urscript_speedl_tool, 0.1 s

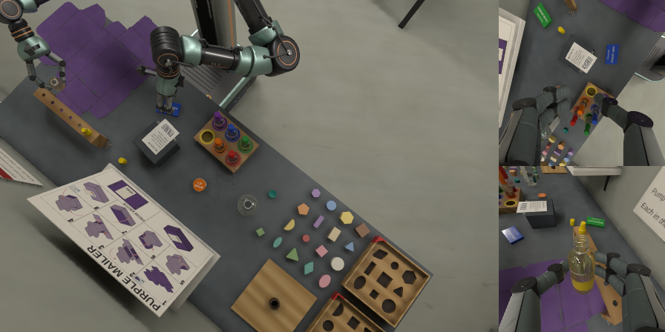R -640 1111 472, 34 63 -69, -83 -14 -54, 30, tips 0 -23 144, 12 24 146, -12 23 146. L -226 986 361, -16 97 -20, 25 23 94, 34, tips 0 26 145, 12 -25 146, -12 -25 146. Base. Camera 1303, 0 99 17, 100 0 0

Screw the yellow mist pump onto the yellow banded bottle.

speedl(in_tool([-0.001, -0.006, -0.009, -0.01, 0.02, -0.01]), a=5) # right
rq_move(223) # right
set_thumb([0.000, 0.000, 0.000]) # right
set_index([0.000, 0.000, 0.000]) # right
set_middle([0.000, 0.000, 0.000]) # right
speedl(in_tool([0.002, 0.009, -0.007, 0.00, 0.00, 0.00]), a=5) # left
rq_move(186) # left
set_thumb([0.000, 0.000, 0.000]) # left
set_index([0.000, 0.000, 0.000]) # left
set_middle([0.000, 0.000, 0.000]) # left
set_base([0.000, 0.000, 0.00])
